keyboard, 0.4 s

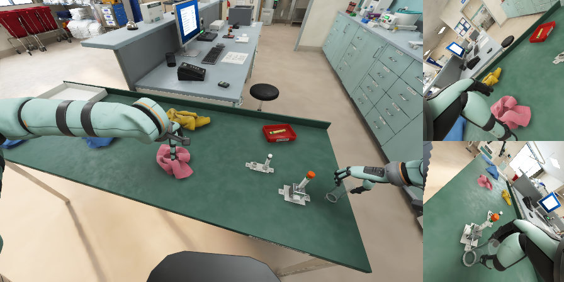R 432 472 245, 0 100 -1, -72 1 70, 26, tips 13 19 104, 17 58 105, 3 59 105. L -113 374 340, 0 100 0, -7 0 -100, 81, tips 13 10 103, 18 -89 104, 3 -89 105. Base. Camera 641, 0 72 69, 100 0 0

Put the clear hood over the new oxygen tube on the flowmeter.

R> a14 r45 w7 q8 x15
